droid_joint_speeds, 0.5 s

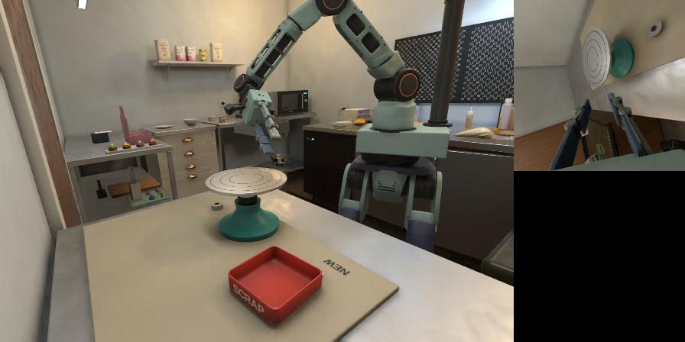R joints 42 40 -19 100 68 83 -65, 474 -246 182, 58 63 -52, -19 -52 -83, 42. Torso joints 383. Camera 1077 101 306, -80 -53 -28, -53 84 -5

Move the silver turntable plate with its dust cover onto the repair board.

[0.35, 0.52, 0.24, -0.22, 0.43, 0.32, -0.06, 0.70, 0.000]
